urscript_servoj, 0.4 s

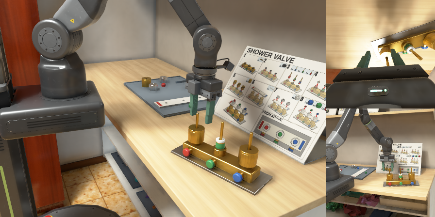R joints 26 46 97 0 37 141, 437 -258 914, 0 0 -100, 22 -98 0, 60. Torso joints 539. Base. Camera 53 -951 1258, 33 86 -38, 94 -34 2
servoj([0.4557, 0.7998, 1.6948, -0.0002, 0.6446, 2.4646])
rq_move(117)
set_torso([0.539])
set_base([0.000, 0.000, 0.0000])

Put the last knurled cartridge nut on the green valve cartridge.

servoj([0.2381, 0.7726, 1.7559, 0.0029, 0.6144, 2.3804])
set_base([0.000, 0.000, 0.0001])
